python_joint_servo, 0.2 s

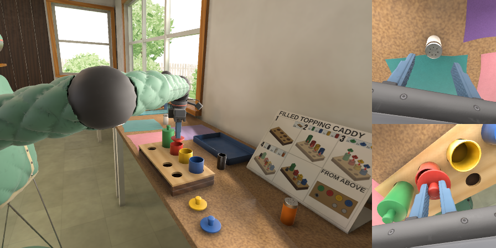R joints 108 19 -100 93 -73 86 -108, 769 80 924, 0 -1 -100, 0 -100 1, 18. L joints 99 75 -89 87 92 -100 11, 738 699 909, 0 0 -100, 0 -100 0, 65. Torso joints 456. Base. Camera 676 -787 1235, 14 95 -29, 99 -13 5
right.servo_j([1.892, 0.337, -1.738, 1.624, -1.277, 1.499, -1.893])
right.gripper.move(0.018)
left.servo_j([1.736, 1.316, -1.547, 1.516, 1.598, -1.748, 0.200])
left.gripper.move(0.065)
torso.move(0.456)
base.move(0.000, 0.000, 0.000)

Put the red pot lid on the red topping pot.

right.servo_j([1.880, 0.321, -1.740, 1.618, -1.286, 1.489, -1.881])
right.gripper.move(0.011)
